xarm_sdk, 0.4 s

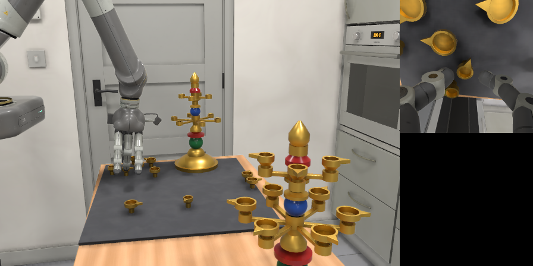R 427 66 58, -12 -2 -99, 17 -98 0, 34, tips 0 -30 176, 30 125 157, 0 28 178, -30 124 157. Base. Camera 616 -1077 438, 4 97 -25, 100 -5 -2
arm.set_servo_cartesian([427.4, 65.9, 57.7, 179.9, 7.0, 10.0])
arm.set_gripper_position(192)
arm.move_thumb(0.0, -29.7, 175.7)
arm.move_index(30.3, 125.0, 156.6)
arm.move_middle(0.0, 27.9, 178.2)
arm.move_ring(-30.3, 124.4, 156.9)
base.move(0.0, 0.0, 0.0)

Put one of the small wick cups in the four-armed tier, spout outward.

arm.set_servo_cartesian([425.5, 65.7, 42.3, 179.9, 7.0, 10.0])
arm.set_gripper_position(103)
arm.move_thumb(0.0, -21.4, 175.7)
arm.move_index(30.3, 124.6, 157.0)
arm.move_middle(0.0, 19.4, 178.2)
arm.move_ring(-30.3, 124.4, 156.6)
